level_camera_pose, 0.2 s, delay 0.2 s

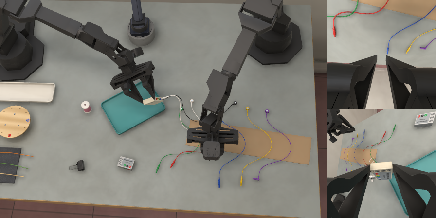R -173 1400 722, 46 75 -48, -87 49 -7, 39. L 24 1448 532, -2 92 -40, 100 -1 -8, 16. Camera 1541, -8 90 44, 100 9 0
R457850431546575452413549493039 L506862383498592460600499492016

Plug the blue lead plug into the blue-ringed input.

R457850431546575452413549493035 L511870377499586449600500497016
